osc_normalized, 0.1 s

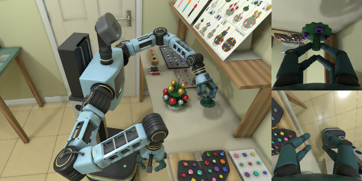R 337 -421 937, 0 0 -100, -100 2 0, 32, tips 19 -24 131, 19 24 131, -19 23 131, -19 -24 131. L 613 1 940, 45 -65 -62, 82 57 0, 14, tips 19 14 130, 19 -16 131, -19 -5 127, -19 5 127. Base. Camera 340 -765 1601, -13 74 -65, 99 17 0

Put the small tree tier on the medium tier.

[0.000, 0.000, 0.000, 0.000, 0.000, 0.000, 0.44, 0.000, 0.000, 0.000, 0.000, 0.000, 0.000, 0.000, 0.000, 0.000, 0.000, 0.000, 0.000, -0.096, 0.042, 0.126, -0.001, -0.006, -0.090, 1.00, 0.000, 0.000, 0.000, 0.000, 0.000, 0.000, 0.000, 0.000, 0.000, 0.000, 0.000, 0.000, 0.000, 0.000, 0.000]
